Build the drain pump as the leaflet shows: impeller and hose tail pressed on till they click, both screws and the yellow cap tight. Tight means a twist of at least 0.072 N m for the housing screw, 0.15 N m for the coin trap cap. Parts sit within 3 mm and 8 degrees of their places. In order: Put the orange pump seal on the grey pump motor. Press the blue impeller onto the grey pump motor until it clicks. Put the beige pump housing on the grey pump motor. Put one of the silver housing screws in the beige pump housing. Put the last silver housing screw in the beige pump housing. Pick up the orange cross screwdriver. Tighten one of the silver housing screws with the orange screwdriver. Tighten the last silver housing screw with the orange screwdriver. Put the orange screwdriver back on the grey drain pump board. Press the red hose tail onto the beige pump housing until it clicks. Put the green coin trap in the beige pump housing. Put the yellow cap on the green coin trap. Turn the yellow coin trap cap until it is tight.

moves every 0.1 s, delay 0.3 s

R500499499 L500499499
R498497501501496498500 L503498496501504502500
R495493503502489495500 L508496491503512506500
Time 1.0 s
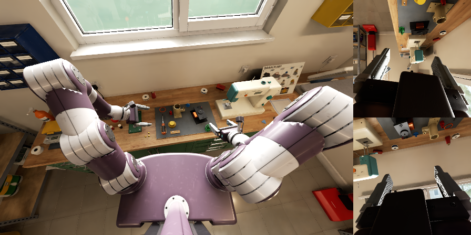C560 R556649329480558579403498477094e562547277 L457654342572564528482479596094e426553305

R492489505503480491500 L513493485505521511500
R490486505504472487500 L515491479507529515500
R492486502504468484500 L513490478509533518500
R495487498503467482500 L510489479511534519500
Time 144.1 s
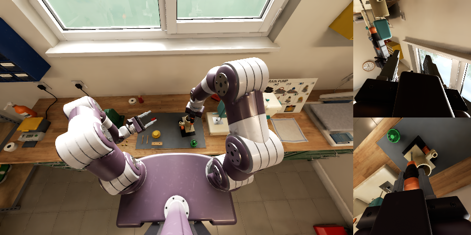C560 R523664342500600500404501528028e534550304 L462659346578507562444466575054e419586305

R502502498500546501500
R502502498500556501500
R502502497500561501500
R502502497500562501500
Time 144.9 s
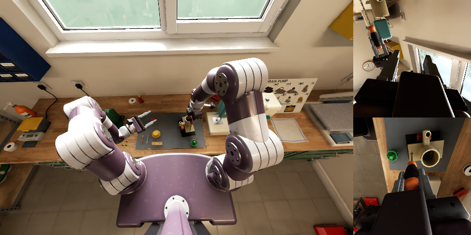C560 R524665342500600500495500600028e534550304 L462659346578507562444466575054e419586306

R499502497499563502500
R499502497499562502500
R499502498499562502500
R499502498499562502500
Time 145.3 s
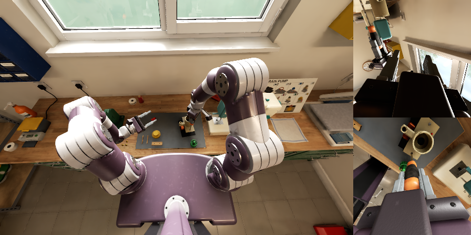C560 R524665341500600500575499567028e534550303 L462659346578507562444466575054e419586306

R499502498499562502500
R499502498500562502500
R499502499500563502500
R499502500500563502500
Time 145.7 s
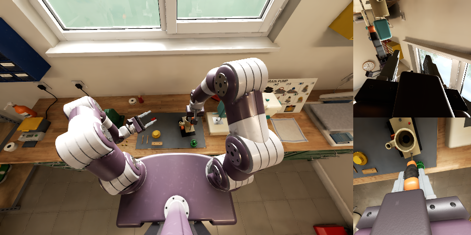C560 R523665341501600500599499484028e534550303 L462659346578507562444466575054e419586306

R499502500500562502500
R500502500500562502500
R500502501500563502500
R501502501500559502500
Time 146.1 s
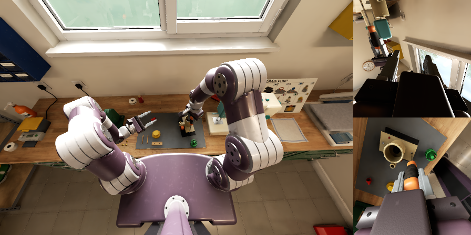C560 R523665341501600500550500413028e533550303 L462659346578507562444466575054e419586306

R501502500501538502500
R501502499501515501500
hold
hold
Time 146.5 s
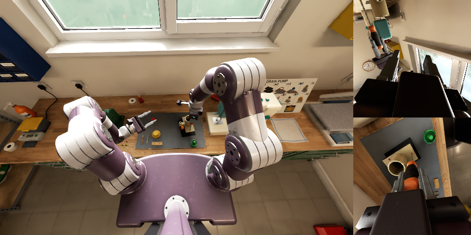C560 R523665342501600500477500403028e533550304 L462659346578507562444466575054e419586306

R500498499500498501500
R500494499500493501500
R500493499500485500500
R501496498500475500500
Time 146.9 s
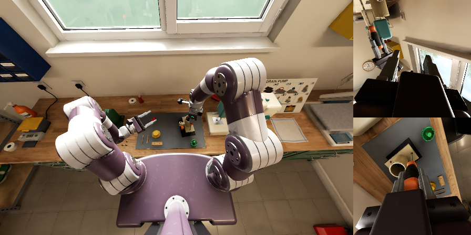C560 R523665342501600500476500403028e533550304 L462659346578507562444466575054e419586305

R501499497500459500500
R501499497501446499500
R501499497501440499500
R501499497500440499500
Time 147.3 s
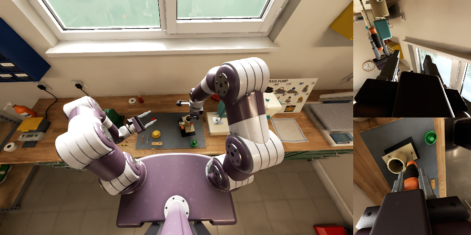C560 R523664341500600500513500401028e534549302 L462659346578507562444466575054e419586305

R502500498500439499500
R502500499500439499500
R503499499500438499500
R503499499501439499500
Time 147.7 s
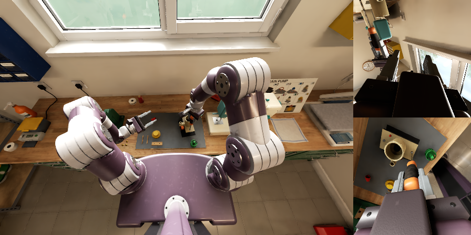C560 R523664341500600500584500446028e534549302 L462659346578507562444466575054e419586305

R502499499501438499500
R502499499501438499500
R502499500500439499500
R502500500500439499500
